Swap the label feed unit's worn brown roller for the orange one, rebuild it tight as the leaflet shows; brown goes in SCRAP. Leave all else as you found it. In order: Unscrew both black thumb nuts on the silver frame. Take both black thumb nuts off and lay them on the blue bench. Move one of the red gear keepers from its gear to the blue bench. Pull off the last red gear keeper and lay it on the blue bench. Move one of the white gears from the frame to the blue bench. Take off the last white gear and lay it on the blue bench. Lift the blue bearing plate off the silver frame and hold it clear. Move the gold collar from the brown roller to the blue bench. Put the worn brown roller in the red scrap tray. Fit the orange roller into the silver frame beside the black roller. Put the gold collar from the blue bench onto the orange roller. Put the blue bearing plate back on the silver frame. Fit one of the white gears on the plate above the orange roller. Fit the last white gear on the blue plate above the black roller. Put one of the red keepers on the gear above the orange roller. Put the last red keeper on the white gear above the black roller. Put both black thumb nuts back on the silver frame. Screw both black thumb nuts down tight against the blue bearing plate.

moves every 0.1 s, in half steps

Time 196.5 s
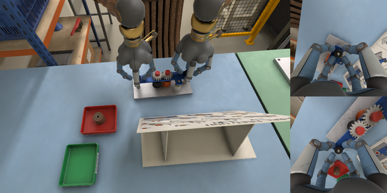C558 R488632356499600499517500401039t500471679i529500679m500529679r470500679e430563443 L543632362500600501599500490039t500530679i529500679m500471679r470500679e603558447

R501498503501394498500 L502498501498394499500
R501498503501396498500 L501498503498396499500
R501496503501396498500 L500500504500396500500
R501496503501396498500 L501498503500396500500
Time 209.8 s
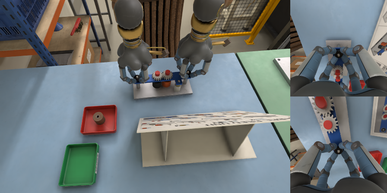C558 R488632356501600501420502440023t500479679i519494679m505522677r478505679e460571456 L543632362500600500577500436023t500520679i520496678m495478678r478504678e609555443

Ri480510489m492484491r522487487 Li481512489m512520489r519490489
Ri480511489m491484491r522486487
Li481513489m513520489r519489489
Rt501512494i483506491m496487493r519491490 Lt500488494i484507491m507517491r516494492
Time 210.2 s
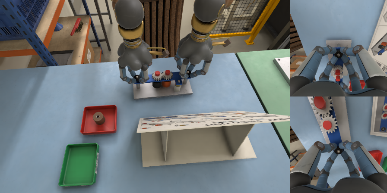C558 R488632356501600501420501440023t500479679i519495679m504522677r477504679e460571456 L543632362500600501577500436023t500520679i520496678m496478678r478503678e609555443

Rt500505498i494504497m498495498r507496497 L501498503t500495498i494504497m504506497r506496497
R500498504t500499500i501500500m501500500r500501500e486498496 Lt500501500i500499500m499500500r499500500
Rt500499500i501500500m500501500r499500500e478498494 Lt500501500i501500500m500499500r499500500
Rt500498500i502500500m499502500r498499500e484498492 L499498502t500502500i502500500m501498500r499500500
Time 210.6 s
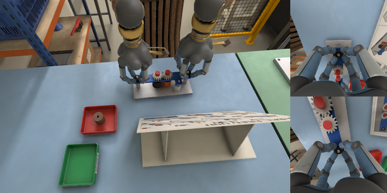C558 R488632356500600500420500440026t500477680i521494680m505523678r476505680e456570455 L543632362500600500577500436027t500522679i521495679m494476679r476504679e609555443

R501496503t500498499i502501499m499502499r498499499 Lt500502499i502501499m501498499r498499499
R500494504t500494499i506502499m499506500r495498499 L501494503t500505499i506501499m501495499r495499499
R500486504t500493499i508504500m498507501r494497499 L501486503t500507499i508503500m503495500r494498500
R500476504t500498500i504504500m497503501r498497500 L503476502t500503500i504503501m503499501r498497501
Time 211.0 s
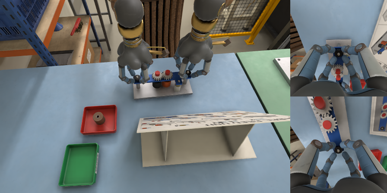C558 R488631356501600500420501440037t500472679i526496678m504528677r472503678e456570455 L543631362500600500576500435036t500527679i527496678m496472678r472503678e609555443

R499456506t500495500i507503500m497507501r495497500 L505456503t500505500i506503501m503495501r495497501
R492434509t500491500i510502500m498511501r491498500 L510436506t500509500i510502500m502490500r490498500
R471424513t500485500i515502500m499516501r485499500 L529426510t500515500i515501500m502485500r485499500
R448426518t500483500i518501500m499518500r482499500e466496498 L551426516t500517500i518501500m501482500r482500500
